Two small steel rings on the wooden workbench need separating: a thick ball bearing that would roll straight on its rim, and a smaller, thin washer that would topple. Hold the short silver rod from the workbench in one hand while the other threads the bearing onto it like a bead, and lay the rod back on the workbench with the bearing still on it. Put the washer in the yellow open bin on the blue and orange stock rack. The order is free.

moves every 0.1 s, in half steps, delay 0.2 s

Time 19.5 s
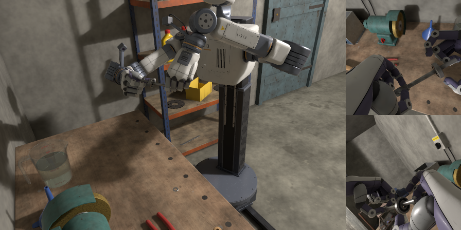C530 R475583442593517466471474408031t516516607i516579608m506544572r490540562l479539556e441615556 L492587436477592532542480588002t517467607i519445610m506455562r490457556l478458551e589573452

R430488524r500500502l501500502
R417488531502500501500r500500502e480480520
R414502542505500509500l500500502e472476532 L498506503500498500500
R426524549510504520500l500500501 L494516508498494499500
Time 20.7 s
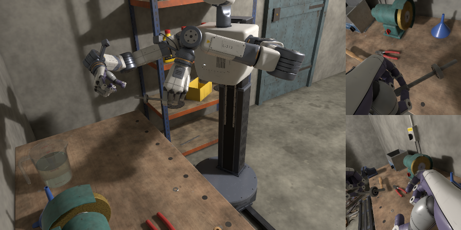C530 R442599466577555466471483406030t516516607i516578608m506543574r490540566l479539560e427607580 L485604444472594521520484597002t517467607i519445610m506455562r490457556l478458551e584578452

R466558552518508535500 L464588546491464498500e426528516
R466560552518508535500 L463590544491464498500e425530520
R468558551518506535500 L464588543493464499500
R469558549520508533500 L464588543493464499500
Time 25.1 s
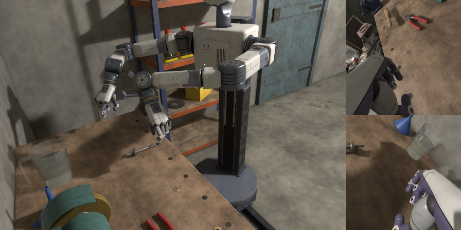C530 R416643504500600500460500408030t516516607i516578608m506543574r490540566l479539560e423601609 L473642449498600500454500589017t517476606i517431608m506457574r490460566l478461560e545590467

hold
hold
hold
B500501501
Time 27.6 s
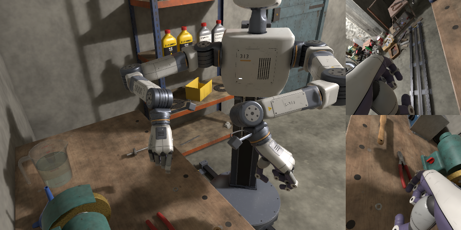C530 R485643409500600500500500400030t516516607i516578608m506543574r490540566l479539560e448601509 L560642381500600500422500562017t517476606i517431608m506457574r490460566l478461560e617590428

hold
R507512498500504500500t501505499i501495500
R514528496500508500500
R519546495499510502500t501505500i501495500
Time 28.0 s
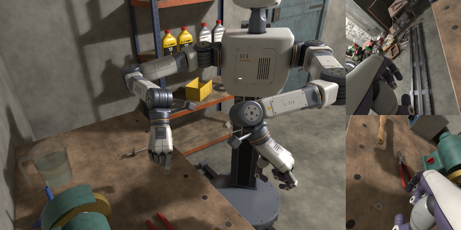C530 R485643410500600500500500400030t516516607i516578608m506543574r490540566l479539560e448601509 L560642381500600500422500562017t517476606i517431608m506457574r490460566l478461560e617590428

R521554493497510500500t500503500i500496500
R517552495497508500500
R507542498t500502500
R500532500
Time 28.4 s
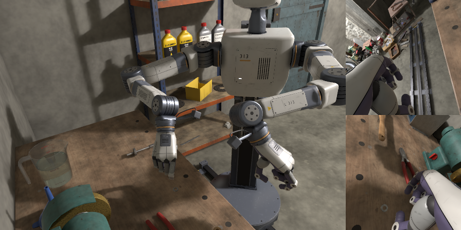C530 R488651409500600499494499400021t517521606i517571608m506543574r490540566l479539560e449604506 L560642381500600500422500562017t517476606i517431608m506457574r490460566l478461560e617590428

R499522502t500499500i500499500
Rt500502499i500496499m500500499r500500499l500500499
R500504500t501500500i500499500m500500501r500501500l501500500
Rt501501500i500501500m500500501
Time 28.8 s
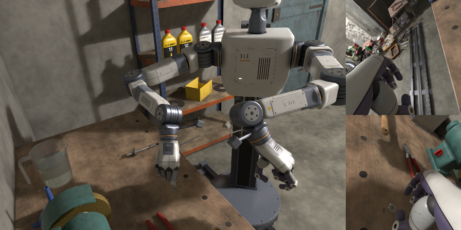C530 R489658408500600498492498400019t516523606i517570608m506543574r490540566l479539560e450607506 L560642381500600500422500562017t517476606i517431608m506457574r490460566l478461560e617590428

Rr500500501l500500501
R500502500
R499518502
R497538500
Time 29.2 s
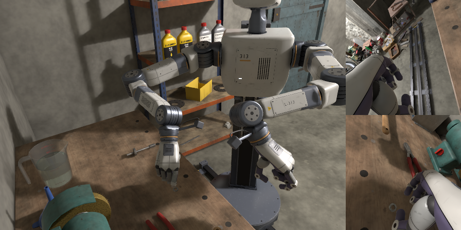C530 R489659408500600498492498400017t517524606i517569608m506543574r490540566l479539560e450608506 L560642381500600500422500562017t517476606i517431608m506457574r490460566l478461560e617590428

R497544500
R498538499
R500530500
R502522501
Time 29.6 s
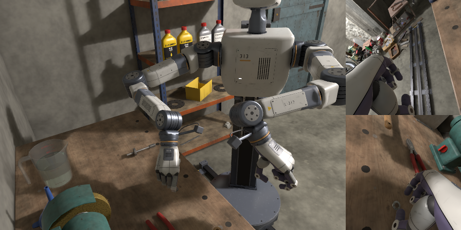C530 R488665408500600499492498400017t517524606i517570608m506543575r490540567l479539560e450610506 L560642381500600500422500562017t517476606i517431608m506457574r490460566l478461560e617590428

R500516500
R498510499
R500506500
hold
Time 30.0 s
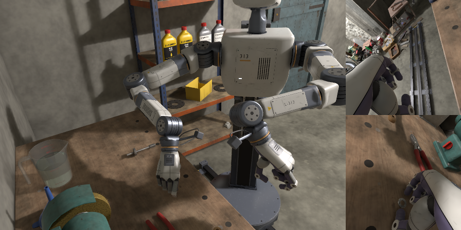C530 R488670408500600498492498400017t517524606i517570608m506543575r490540567l479539560e451612506 L560642381500600500422500562017t517476606i517431608m506457574r490460566l478461560e617590428

hold
Rt500505500i500495500
hold
hold
R498504499i500495500
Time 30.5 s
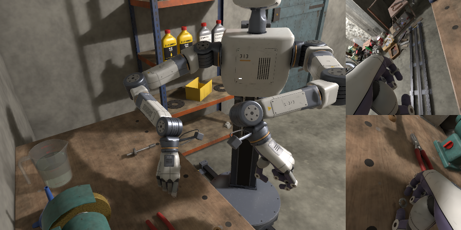C530 R488670408500600498492498400014t517526606i517567607m506543575r490540567l479539560e451612506 L560642381500600500422500562017t517476606i517431608m506457574r490460566l478461560e617590428

Rt500501500
R500502500t500502500i500496500
Rt500503501i500496501
Rt500504501i500496501
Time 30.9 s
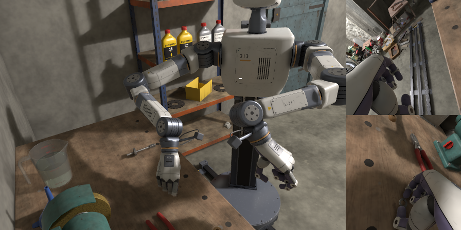C530 R488670408500600498492498400008t517529606i518562607m506543574r490540567l479539560e451612506 L560642381500600500422500562017t517476606i517431608m506457574r490460566l478461560e617590428

Rt501500500i500499500
Rt501502498i501498498m500500498r500500498l500500498
Rt501503497i501497497m500500497r500500497l501500497
Rt500504498i501496498m500500497r500500497
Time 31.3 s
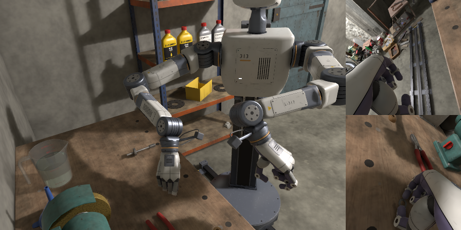C530 R488670408500600498492498400007t517530607i518561608m506543574r490540566l479539560e451612506 L560642381500600500422500562017t517476606i517431608m506457574r490460566l478461560e617590428

Rm500500497r500500497l501501497
Rm500500497r500500497
Rm500500497r500500497l500500498
Rm500500497r500500497l500500498
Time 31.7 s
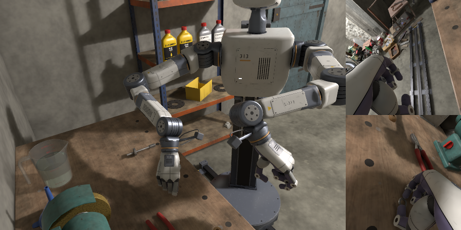C530 R488670408500600498492498400006t518531606i518562608m506543570r490540562l479540556e451612506 L560642381500600500422500562017t517476606i517431608m506457574r490460566l478461560e617590428

hold
R498500499m500500497r500501498l500501498 L500500497
R498496499 L497500495
R498490499 L495500491
R500482500m500501499r500501499l500501499 L493500487
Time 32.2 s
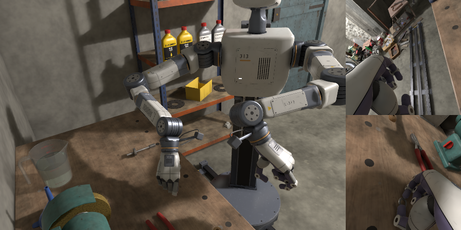C530 R488670408500600498492498400006t518531606i518562608m506543566r490540559l479540553e451612506 L560642381500600500422500562017t517476606i517431608m506457574r490460566l478461560e617590428

R500476500 L492500484
R501472498 L491500483
R500462500 L489502481
R499450502 L490502480
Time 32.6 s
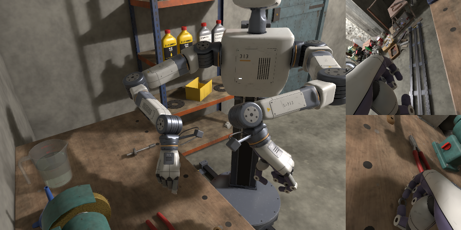C530 R488667408500600498492498400006t518531606i518562608m506544564r490541558l478541552e450611506 L559642378500600500422500562017t517476606i517431608m506457574r490460566l478461560e614590429

R492440517501502498500 L489500481
R481438541503506500500 L489500481
R468450566503510500500 L488500483
R459466587503514500500 L491500483
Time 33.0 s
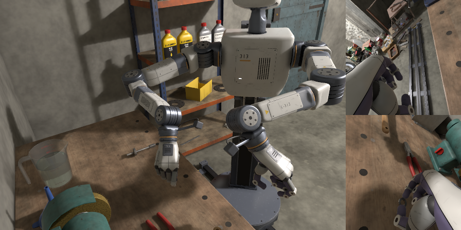C530 R488658409500600499492499400006t518532606i518562608m506544564r490541558l478541552e449607507 L557642374500600500422500562017t517476606i517431608m506457574r490460566l478461560e610590430

R458484592501516498500 L491500483
R462496584501516498500 L492500484
R471502566503512500500 L493500489
R479502549502510501500 L495500491
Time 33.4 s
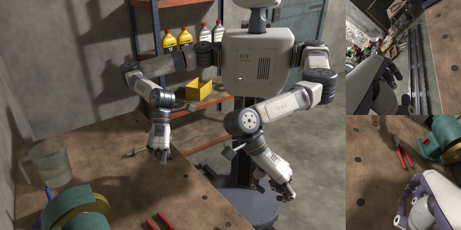C530 R480650425500600500483500402006t518532606i518562608m506544564r490541558l478541552e444601523 L554642371500600500422500562017t517476606i517431608m506457574r490460566l478461560e604591432

R486502530502506501500
R494502513
R498502503 L501500498
hold
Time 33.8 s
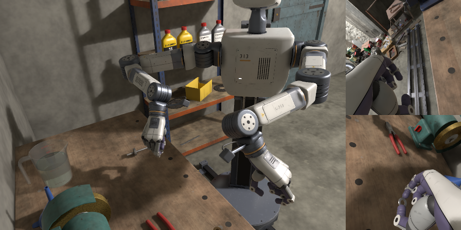C530 R476650437500600500475500403006t518532606i518562608m506544564r490541558l478541552e442598534 L553642369500600500422500562017t517476606i517431608m506457574r490460566l478461560e601591434

hold
B500500498
L500500500 B500500494
B499499488
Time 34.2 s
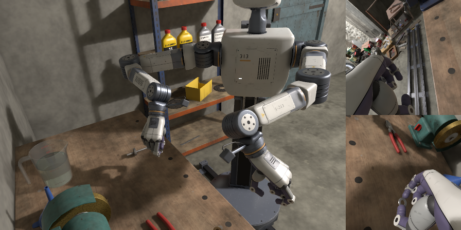C530 R475650437500600501475501403006t518532606i518562608m506544564r490541558l478541552e442598535 L553642369500600500422500562017t517476606i517431608m506457574r490460566l478461560e601591434

B499499481
B499499473
B499499466
B498498460
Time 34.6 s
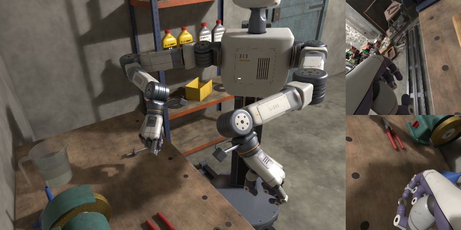C530 R472650441500600501472501404006t518532606i518562608m506544564r490541558l478541552e442598539 L548642370500600500424500565017t517476606i517431608m506457574r490460566l478461560e597591434

B498498454
B498498448
B498497443
B497496437
